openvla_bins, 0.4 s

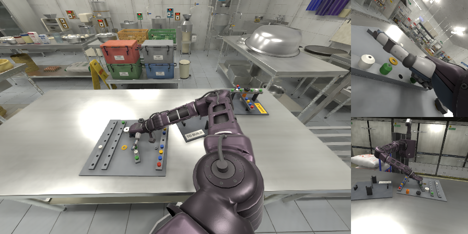R -221 114 633, -33 65 69, -94 -31 -16, 2, tips 103 21 36, 17 35 54, 5 35 53, -8 33 49, -16 33 46. Base. Head -52 44. Camera 536, 0 -72 -70

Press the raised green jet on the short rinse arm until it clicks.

126 106 108 128 128 128 4 128 128 128 128 128 128 128 128 128 128 128 128 128 128 128 128 128 128 128 128
